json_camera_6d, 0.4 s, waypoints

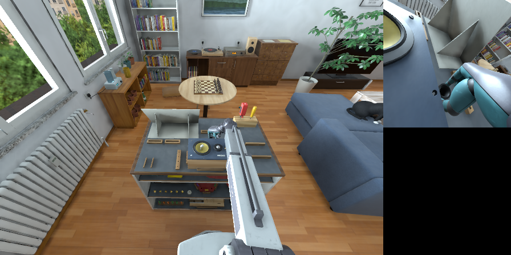R 155 82 1077, 1 73 68, -70 -49 53, 16, tips 15 22 122, 15 70 123, 6 36 86, -9 31 78, -18 32 70. Base. Camera 879, 0 -73 -69
{"arm": {"position": [0.155, 0.082, 1.077], "rotation": [-0.719, 0.481, -0.502, -0.695, -0.487, 0.529], "gripper": 0.016, "thumb": [0.015, 0.022, 0.122], "index": [0.015, 0.070, 0.123], "middle": [0.006, 0.036, 0.086], "ring": [-0.009, 0.031, 0.078], "little": [-0.018, 0.032, 0.070]}, "base": [0.000, 0.000, 0.000]}

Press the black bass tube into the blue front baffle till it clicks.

{"arm": {"position": [0.155, 0.074, 1.069], "rotation": [-0.719, 0.481, -0.502, -0.695, -0.487, 0.529], "gripper": 0.000, "thumb": [0.016, 0.042, 0.117], "index": [0.017, 0.053, 0.120], "middle": [0.006, 0.033, 0.080], "ring": [-0.009, 0.030, 0.072], "little": [-0.016, 0.030, 0.063]}, "base": [0.000, 0.000, 0.000]}
